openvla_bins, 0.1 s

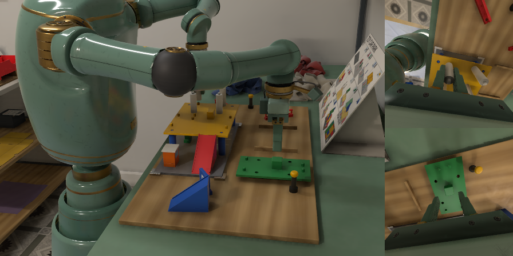R 211 34 1043, 4 93 38, -21 38 -90, 46. L 19 -122 1348, 3 92 38, 98 5 -21, 19. Base. Camera 1338, -4 -92 -38

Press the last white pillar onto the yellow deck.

128 131 129 128 128 128 106 128 129 128 128 128 128 0 128 128 128
